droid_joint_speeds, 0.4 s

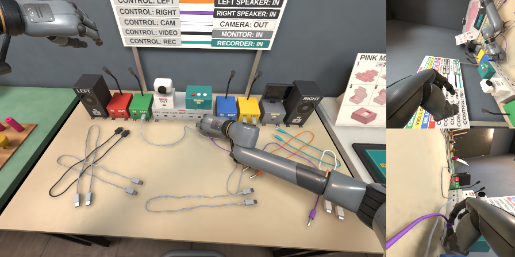R joints 30 47 -61 96 -3 -12 7, 627 -63 30, 73 4 -68, 16 96 23, 2, tips 19 33 109, 25 57 108, 6 45 63, -14 43 56. L joints 22 63 12 123 87 -64 -49, 584 264 401, 73 -5 -68, -18 95 -26, 11, tips 16 -27 124, 25 -65 125, 6 -44 74, -13 -41 66. Torso joints 630. Base. Head 0 50. Camera 127 0 600, 64 0 -77, 0 -100 0

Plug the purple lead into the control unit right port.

[0.04, -0.01, -0.02, -0.04, 0.02, 0.02, 0.00, 1.00, 0.000, 0.000, 0.000, 0.000, 0.000, 0.000, 0.000, 0.000, 0.000, 0.000, 0.000, 0.000, 0.00, 0.00, 0.00, 0.00, 0.00, 0.00, 0.00, 0.89, 0.000, 0.000, 0.000, 0.000, 0.000, 0.000, 0.000, 0.000, 0.000, 0.000, 0.000, 0.000, 0.000, 0.000, 0.000, 0.000, 0.00, 0.00]
